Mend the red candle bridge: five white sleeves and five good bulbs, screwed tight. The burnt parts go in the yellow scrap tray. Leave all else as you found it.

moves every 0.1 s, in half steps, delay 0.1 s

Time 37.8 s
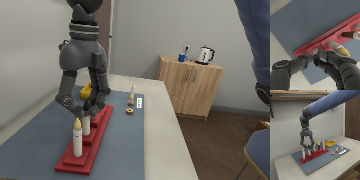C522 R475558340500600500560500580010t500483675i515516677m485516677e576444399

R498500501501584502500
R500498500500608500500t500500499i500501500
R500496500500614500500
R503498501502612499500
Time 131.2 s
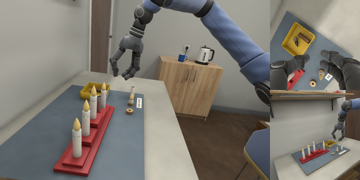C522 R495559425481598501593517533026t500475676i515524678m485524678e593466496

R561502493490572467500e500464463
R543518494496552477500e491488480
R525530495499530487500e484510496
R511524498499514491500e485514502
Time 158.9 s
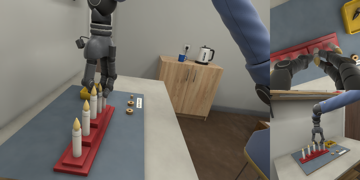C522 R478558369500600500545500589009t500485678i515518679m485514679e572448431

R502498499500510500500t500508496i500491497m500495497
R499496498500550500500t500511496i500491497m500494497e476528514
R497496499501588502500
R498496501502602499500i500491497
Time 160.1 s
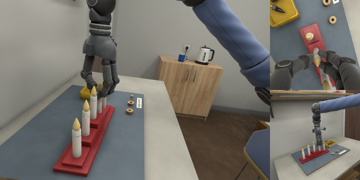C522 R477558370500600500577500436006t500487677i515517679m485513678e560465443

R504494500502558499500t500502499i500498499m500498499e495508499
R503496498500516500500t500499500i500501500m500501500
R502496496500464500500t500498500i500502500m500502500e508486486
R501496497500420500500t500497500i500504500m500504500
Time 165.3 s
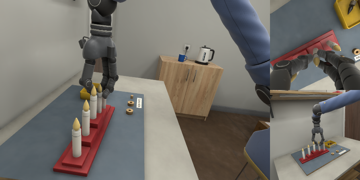C522 R478558369500600501574500568007t500484677i515515679m485513678e568453435

R502496499500600500500t500512495i500489495m500493497
R502496499500602500500e476534518
R502496499500600500500
R502496499500600500500i500489496
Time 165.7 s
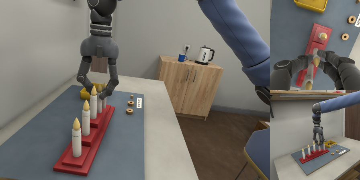C522 R477559370500600500600500497006t500484677i515514678m485512677e564459440

R503496501500600500500e479528512
R503496501502598499500
R504494500502596499500t500511495
R503496498500576500500t500505498i500495498m500497499e487516505
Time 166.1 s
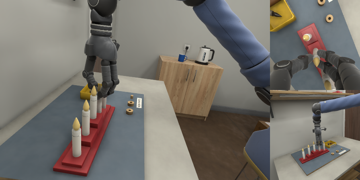C522 R478559370500600501570500429006t500485677i515515679m485512677e560465443

R502496499500540500500t500499500i500501500m500501500
R503494498500490500500t500498500i500502500m500502500e503490489
R501496497500436500500t500497500i500503500m500503500e511480482
R500496496500408500500t500497500i500503500m500504500
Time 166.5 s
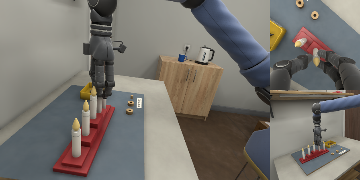C522 R478558370500600500560500420010t500482677i515517679m485514678e562462442

R501498497500402500500t500495500i500505499m500506500
R501498497500402500500i500504499m500506500e514478480
R501498495500400500500t500498500i500502500
R503498494498398501500
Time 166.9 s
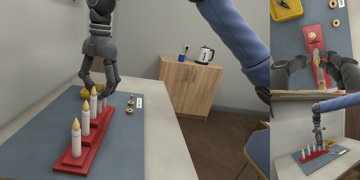C522 R477559370501600500599499483020t500478677i515521678m485520678e565457437

R503498494498396501500e520474479
R502498496499398503500t500502500i500498500
R504494495501396502500t500503499i500497499
R505498497500394500500t500505498i500495498m500497499
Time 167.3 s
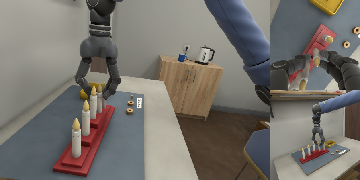C522 R477559369500600500581500558020t500478677i515521679m485521678e570450432

R505498497500418500500t500502499i500498499m500500501
R503498498498460501500t500503499i500497499m500498500
Rt500505499i500497499m500497499
Rt500498501i500501501m500499500
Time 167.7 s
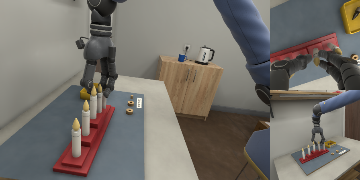C522 R478558369500600500545500589014t500482675i515517677m485520678e573448430

Ri500502501
Rt500495501i500503501
Rt500498501
R503496498i500501500
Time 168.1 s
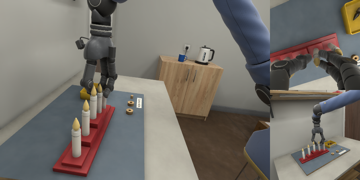C522 R478559369500600500545500589017t500479676i515519678m485520678e573448430

hold
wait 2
R502496499t500506499i500495500m500496500
R502494499e490508499
Rt500505500m500495500e486514504
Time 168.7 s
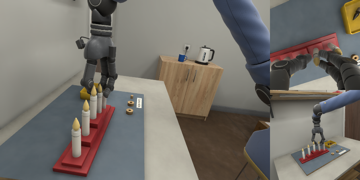C522 R478558369500600500545500589013t500482677i515517678m485518678e573448430

Rt500499500i500500499m500495500e483516507
R503498498t500501500i500499500m500500501e481520511
R502500499500508500500t500508497i500493498m500496498e481520511
R501498497500542500500t500516494i500488496m500490496e477526513
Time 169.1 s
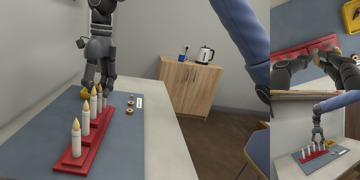C522 R478558369500600500547500588009t500484677i515516678m485515678e571450433

R499498498502580499500m500489495
R500498500502598499500t500515493i500488495m500489495
R501500502500600500500t500516492i500486494m500488495
R501500502500600500500t500518491i500485493m500487494e474532519
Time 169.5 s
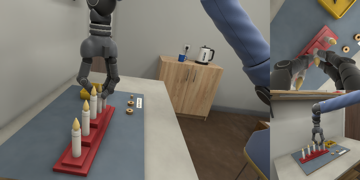C522 R477558369500600500592500538005t500486676i515514678m485513677e565457438

R501500502502596499500i500484494
R503500501502576499500e495506499
R503500501500552500500t500518491
R503500498501542502500e495504499
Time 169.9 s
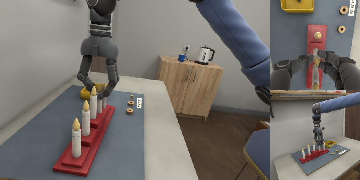C522 R477559370500600500598500481005t500486676i515514678m485513677e564459440

R502500499500540500500
R502500499500540500500e495504496
R502500499500540500500
R503500498500540500500e504494491
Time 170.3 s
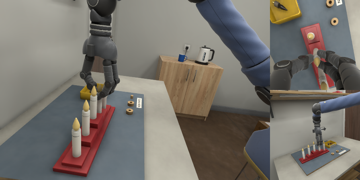C522 R477559370500600500587500452005t500486676i515514678m485513677e564460440

R503500498500540500500e506490490
R503498498501540502500
R503500498500540500500
R503500498500540500500
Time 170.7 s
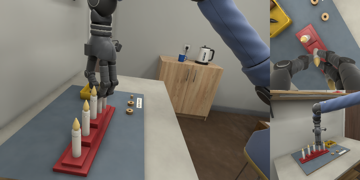C522 R477559370500600500568500427004t500486676i515514678m485513677e564459440

R503498498500538500500e496504498
R503500498500524500500
R502498496500490500500e492508502
hold
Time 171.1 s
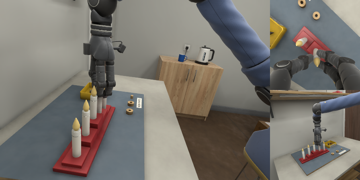C522 R478559370500600500558500419004t500486676i515513678m485513677e564460441

hold
hold
hold
R502498499501508502500
R502498499501516502500i500486494e501498495
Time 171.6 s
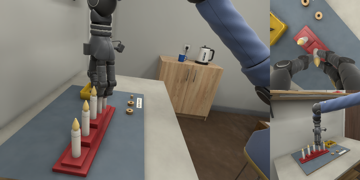C522 R478559370500600500559500419004t500486676i515514678m485513677e563460441

R502496499t500511494i500491496m500493497
Rt500499499i500502499m500503500
Rt500490501i500510500m500510501
Rt500488502i500511501m500511502
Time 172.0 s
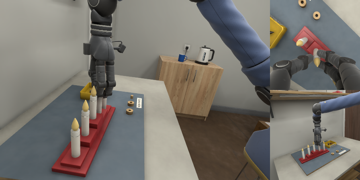C522 R478559371500600500555500416007t500485675i515515677m485515677e564459440

Ri500510501m500511501
Rt500496501i500504501m500505501
R503496498t500499500i500501500m500501500
Ri500499500m500499500
hold
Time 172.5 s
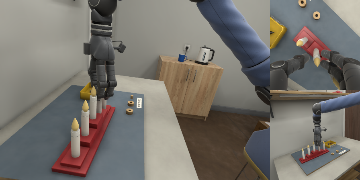C522 R478558371500600500555500416028t500474677i515525678m485525678e564459440

R501496497
R501494497
R503490498
R503472498
R504448500500498500500e520472479
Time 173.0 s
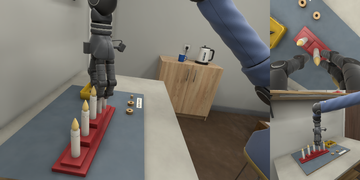C522 R478557371500600500555500416028t500474677i515524678m485525678e565458440

R511428512501488506500e543454494
R521420529502472515500e559450526
R532432551506456522500
R536446567510446529500t500496500i500504500m500504500
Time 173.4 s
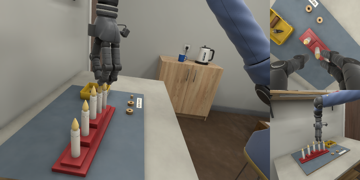C522 R480542375492600500567506426028t500474677i515524678m485525678e579446445

R532456576511442531500t500488500i500512500m500512500
R526460582514444529500t500480500i500520500m500520500e567498609
R519464589519446528500t500475500i500525500m500525500e560512608
R511466591520448527500t500474500i500527500m500527500e550528612
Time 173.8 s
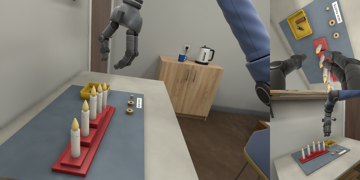C522 R486533391472596502587526457049t500463677i515535678m485535678e592443463

R510464593522450526500t500474500i500528500m500527500e552534611
R509468592524452525500t500473499i500525499m500525499e553538604
R510474573522462522500t500472499i500522500m500522500e539540584
R507480552519474517500t500481500i500523499m500523499e526532561
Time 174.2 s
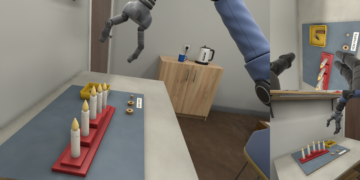C522 R487526414451587502587549502123t500426677i515571678m485571679e607452491

R503488526511488507500t500488500
R503492505504496502500
R502496496t500497499
hold
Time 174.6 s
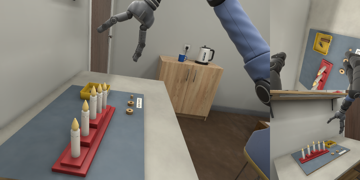C522 R487524419446584503583554513152t500409677i515591678m485591678e609453495

hold
hold
hold
hold
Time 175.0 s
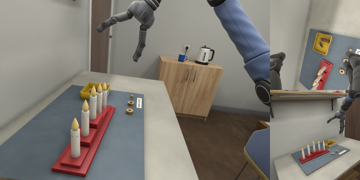C522 R488524419446584503583554513152t500408676i515591678m485591678e609453495

hold
hold
hold
hold
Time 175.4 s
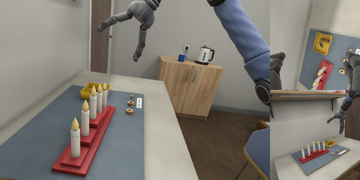C522 R488524419446584503583554513152t500408676i515591678m485591678e609453495

hold
hold
hold
hold
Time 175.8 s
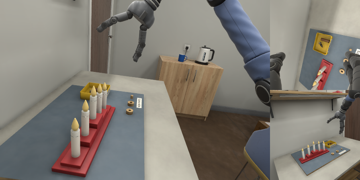C522 R488524419446584503583554513152t500408676i515591678m485591678e609453495

done
